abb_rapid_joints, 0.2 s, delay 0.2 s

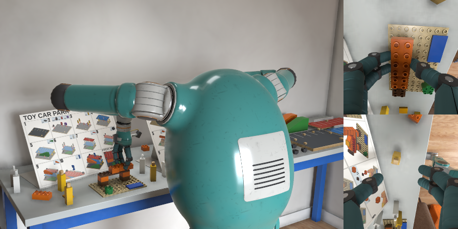R joints 72 78 -58 124 87 -86 -123, 394 -259 155, 0 0 -100, -100 -9 0, 57, tips 0 -38 146, 12 37 147, -12 37 146. L joints 88 55 -84 109 -101 74 -102, 440 139 74, 3 1 -100, -100 -6 -3, 25, tips 0 22 145, 12 -21 146, -12 -21 146. Torso joints 455. Base. Camera -1074 863 714, 82 -51 -25, -53 -85 3
T_ROB_R: MoveAbsJ [72.0,78.0,-58.1,123.5,86.7,-85.8,-123.1], vmax, fine, tool0;
T_ROB_R: g_MoveTo 57.4;
T_ROB_R: Set_thumb [0.0,-38.0,145.8];
T_ROB_R: Set_index [11.5,36.6,146.8];
T_ROB_R: Set_middle [-11.5,36.5,146.2];
T_ROB_L: MoveAbsJ [88.1,54.6,-84.4,108.7,-101.2,73.8,-101.5], vmax, fine, tool0;
T_ROB_L: g_MoveTo 25.5;
T_ROB_L: Set_thumb [0.0,21.7,144.9];
T_ROB_L: Set_index [11.5,-20.9,145.9];
T_ROB_L: Set_middle [-11.5,-20.9,145.8];
Set_torso [455.0];
Set_base [0.0,0.0,0.0];

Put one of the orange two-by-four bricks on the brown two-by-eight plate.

T_ROB_R: MoveAbsJ [72.2,78.0,-58.0,123.3,86.8,-86.0,-123.2], vmax, fine, tool0;
T_ROB_R: g_MoveTo 57.0;
T_ROB_R: Set_index [11.5,36.5,146.9];
T_ROB_R: Set_middle [-11.5,36.9,146.2];
T_ROB_L: MoveAbsJ [87.0,54.4,-85.1,108.6,-103.2,72.8,-101.0], vmax, fine, tool0;
T_ROB_L: g_MoveTo 10.5;
T_ROB_L: Set_thumb [0.0,0.9,136.4];
T_ROB_L: Set_index [11.5,-3.8,139.6];
T_ROB_L: Set_middle [-11.5,-3.8,139.7];
